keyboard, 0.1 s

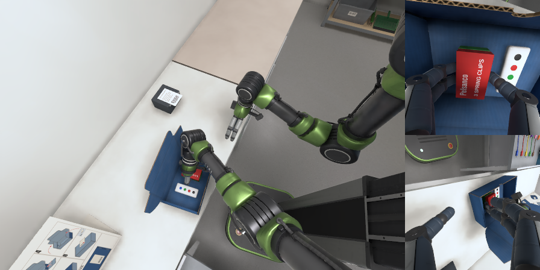R 99 730 349, -29 81 -52, -35 -59 -73, 60, tips 0 -39 145, 12 38 147, -12 38 147. L -83 859 211, 0 100 0, -30 0 -95, 47, tips 0 32 145, 12 -32 146, -12 -32 146. Base. Camera 903, -4 91 42, 100 4 0

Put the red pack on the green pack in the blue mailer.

L> r3 z2 thumb 0 3 0 index 0 -2 0 middle 0 -2 0
